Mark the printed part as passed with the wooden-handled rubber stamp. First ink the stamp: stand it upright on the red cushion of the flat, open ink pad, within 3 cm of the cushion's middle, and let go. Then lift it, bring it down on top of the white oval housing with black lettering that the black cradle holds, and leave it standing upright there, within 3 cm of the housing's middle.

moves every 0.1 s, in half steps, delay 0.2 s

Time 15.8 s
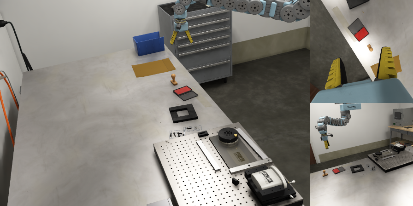C530 R520705770495600494400495496092e578638759

hold
B500505506
B500516521
B500528538
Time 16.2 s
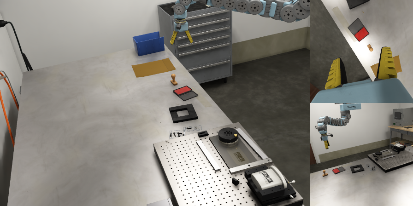C530 R519705769495600494400495495092e577638758

B501535548
B502534547
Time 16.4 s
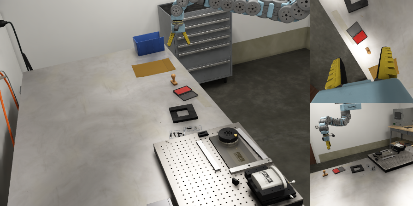C530 R512705761495600494400495492092e574639755

B502526534
B501512515
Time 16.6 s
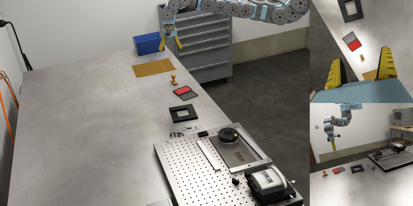C530 R498705745496600494401495484092e561638744

hold
hold
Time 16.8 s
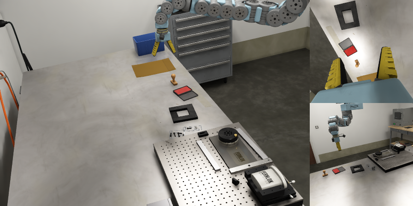C530 R490704735496600494402495480092e551638734

hold
hold
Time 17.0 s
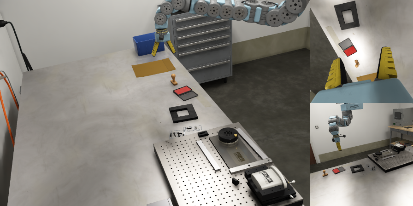C530 R491705736496600494402495480092e550638734

hold
R507518521500504503500
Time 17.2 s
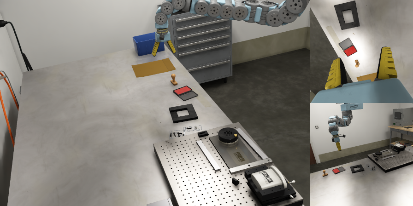C530 R491705736496600494402495480092e551638734

R515538544500508508500
R522550560498510510500
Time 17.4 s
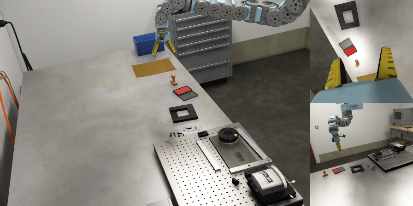C530 R492706737495600494402494481092e552640736

R523556561497512511500e544598546
R524560571498514513500
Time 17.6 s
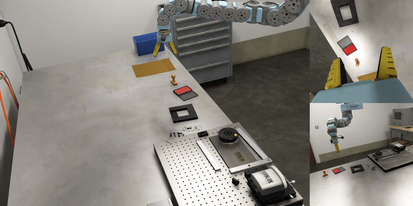C530 R494711744492599494402491484092e556648742

R530568577500516514500
R530570583498516516500
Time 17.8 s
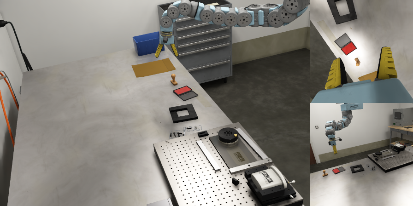C530 R495716749488599494402487488092e558654744

R532574585498516516500
R531572587498516516500
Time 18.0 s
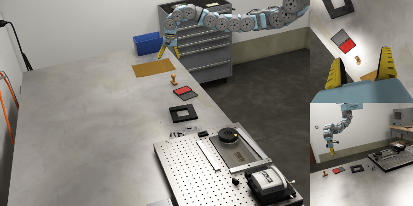C530 R499725760481598495402481496092e566670749

R531574584500516514500
R530572588501516516500
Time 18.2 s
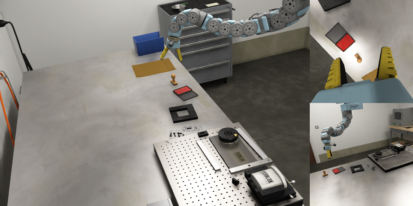C530 R502731767477597495403477500092e569675751

R531574584501516516500
R528568578501514516500
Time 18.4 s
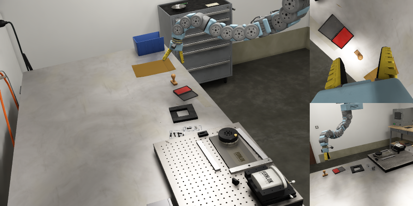C530 R505738777471596496404472506092e573683754

R522554563501512513500
R518538544500510508500
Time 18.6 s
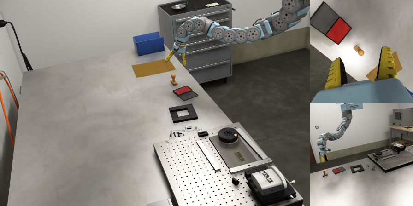C530 R509748788465594498407465513092e581693760

R507516521
hold
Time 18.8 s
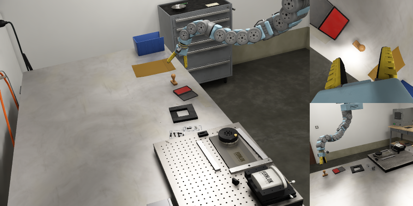C530 R511752793462592499409463516092e584697763

R499500499501500501500
hold
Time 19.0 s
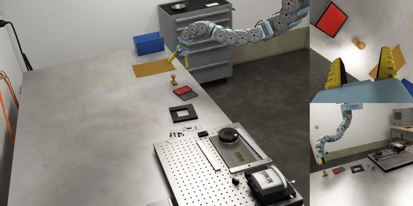C530 R511753794461592499409462517092e584697763

R496512499500500500484
R480536500
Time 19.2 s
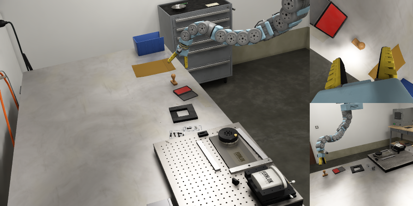C530 R511753794461592500409462517092e584697763

R472556500
R473556501e483500511
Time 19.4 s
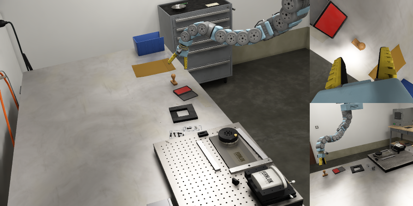C530 R510755793461592500409462517081e584698763

R477554500e479504504
R477548500e473496504
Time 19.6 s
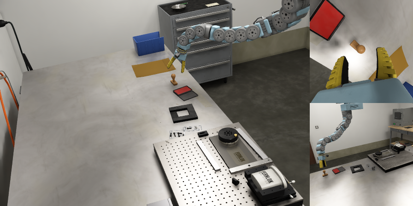C530 R507762793462592499409463517076e582696766

R482538504501500501500e472488502
R486530500e469478499
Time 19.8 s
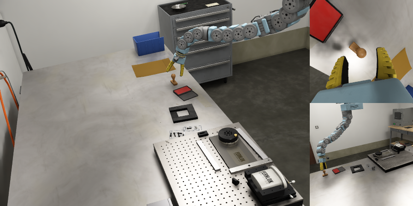C530 R504768793461592499409462517076e579696767

R492516500
R496506501
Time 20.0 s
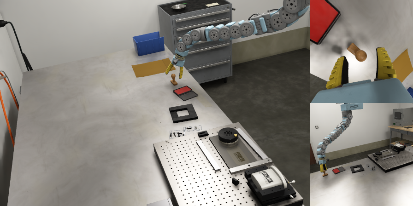C530 R502772793461592499409462516076e576693768

R499500504
hold
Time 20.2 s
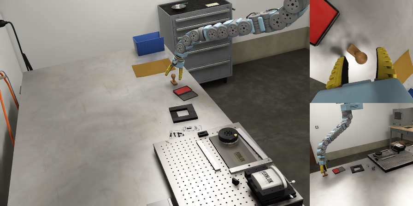C530 R502774793461592499409462516076e572691767

R501498504500500500460
R500500500500500500460
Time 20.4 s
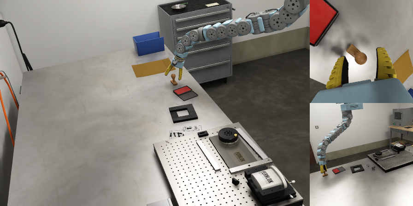C530 R502773794461592499409462516076e572691767

R500500500500500500460e504502499
R500500500500500500460e504504499
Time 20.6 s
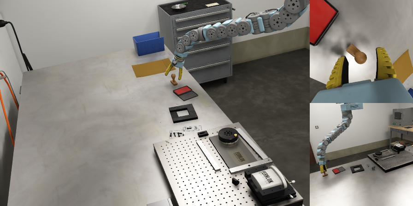C530 R502773794461592499409462516062e572691767

R500500500500500500460e504502499
R500500500500500500490e501498501
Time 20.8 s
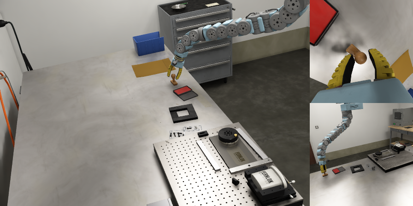C530 R502773793461592499409462516033e572691767

R500500500500500500490e501498501
R500502500500500500490e501502496
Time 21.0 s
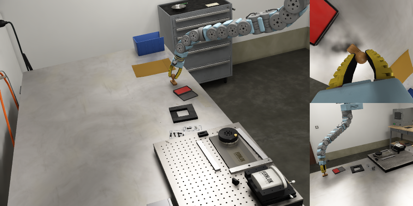C530 R502773794461592499409462516024e572691768

R500502500500500500490e501502496
R499502499500500500490e503500497
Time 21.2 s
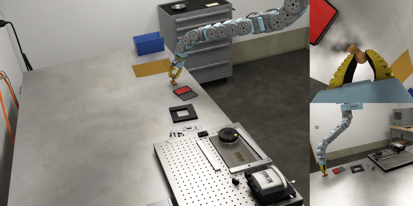C530 R502773794461592499409462516024e572691768

Re501500499
hold
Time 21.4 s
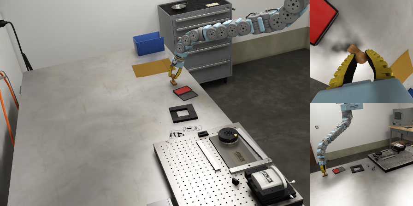C530 R502773794461592499409462516024e572691767

hold
hold
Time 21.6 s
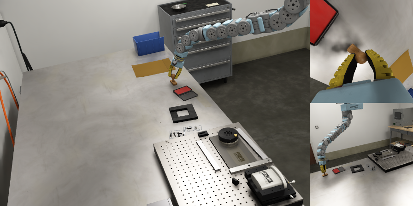C530 R501773794461592499409462516024e572691767

hold
Re506514492
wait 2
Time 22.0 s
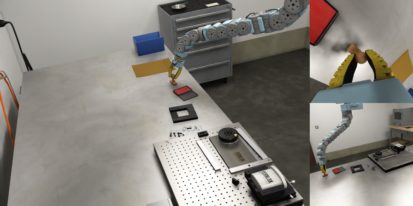C530 R501773793461592499409462516024e572691767

R501494499501502501500
R503480494500504500500
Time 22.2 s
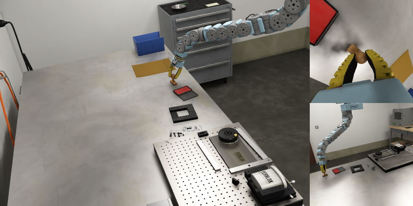C530 R501773794461592499409462517024e573692767

R503470492500506500500
R499466496501508501500
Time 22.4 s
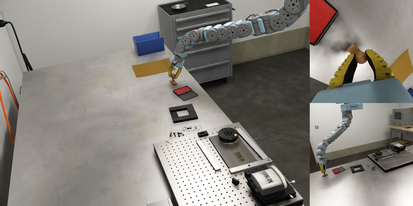C530 R501772794461592500409462517024e574695766

R503468489500510500500
R507464479500516500500e512516469
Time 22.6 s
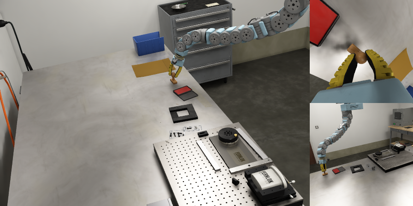C530 R502769793461592501410462519024e576699763

R509464472500522500500e512516458
R512468469499530499500e505520448
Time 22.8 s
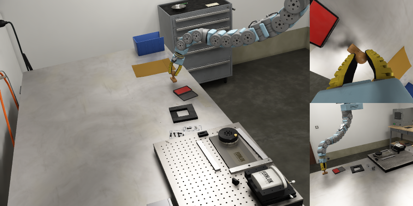C530 R503765791461592502410462522024e577701761

R510476468500542500500
R512484466500548500500
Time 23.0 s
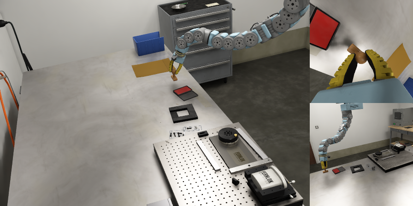C530 R504761788461592506413461529024e579703756

R513490465500550500500
R513494462500552497500e487510426
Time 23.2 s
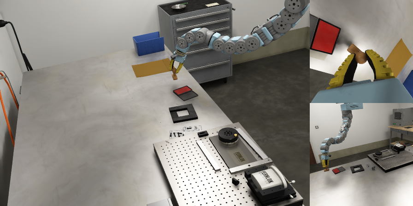C530 R505757784463592513420461546023e579707747

R513498459500552497500e484506426
R513496462500550500500e486504436
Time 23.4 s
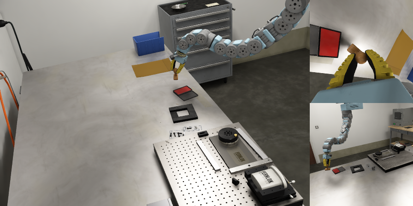C530 R507757781465592518427461557023e579708743

R515498463501552499500
R516504462501552499500
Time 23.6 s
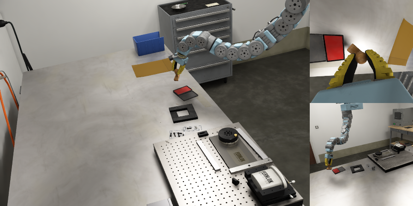C530 R508756777469592524440462570023e578709735

R515510452500550500500
R516520451500544500500
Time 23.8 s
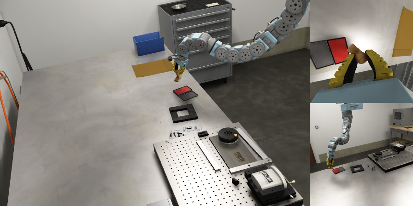C530 R510756773474592529454462580023e576710729

R518534455500532497500
R515536466500522497500
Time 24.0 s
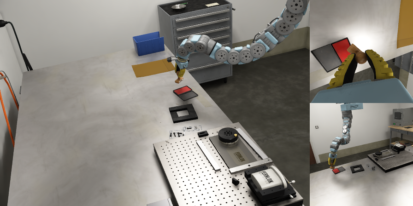C530 R512757768480592534470461587023e575710723

R507520485
hold
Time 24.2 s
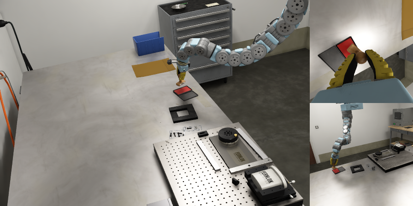C530 R514761763485592536481462590023e575712718

hold
hold
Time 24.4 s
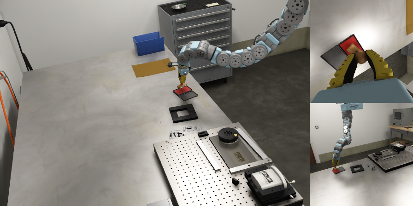C530 R515763761487592537485461591024e575713716

R501518499
R501534499
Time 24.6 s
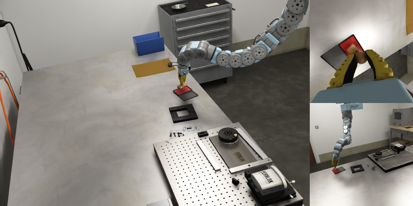C530 R515763761487592537485462591024e575713716

R501534499
R500522500
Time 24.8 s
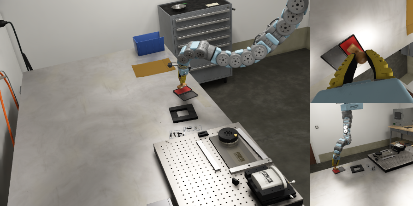C530 R515766761488592537485462591024e576714717

hold
R501504499
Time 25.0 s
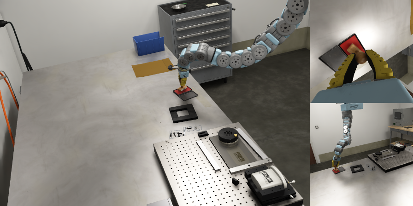C530 R515769761488592537485462591024e576715717

hold
hold
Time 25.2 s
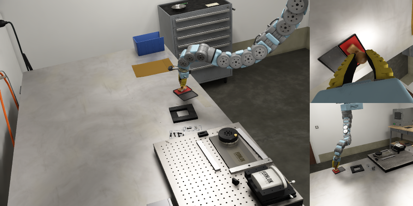C530 R515770761487592537485462591024e576716717

R501500499
hold
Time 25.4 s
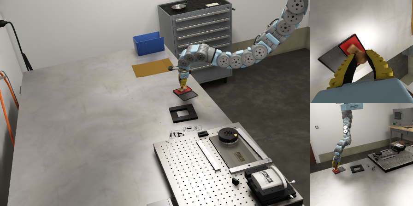C530 R515770761487592537485462591024e576716717

hold
hold
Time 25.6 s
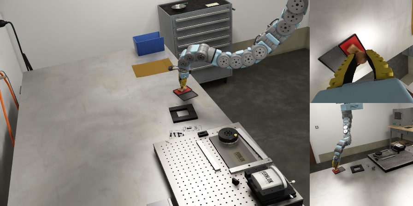C530 R515769761487592537485462591023e576716717

R500502500500500500540
R500502500500500500540
R500500500500500500540
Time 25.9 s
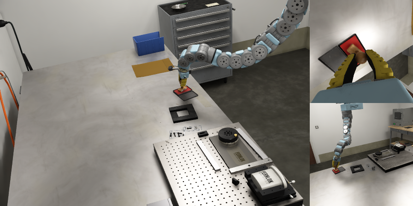C530 R515769761487592537485462591024e576716717

R499498501500500500540
R500500500500500500531
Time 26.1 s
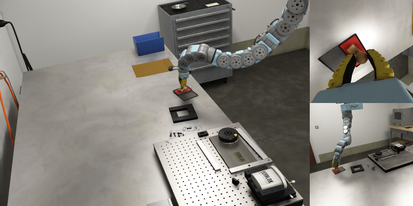C530 R515770761487592536485462591051e576716717

hold
R500500500
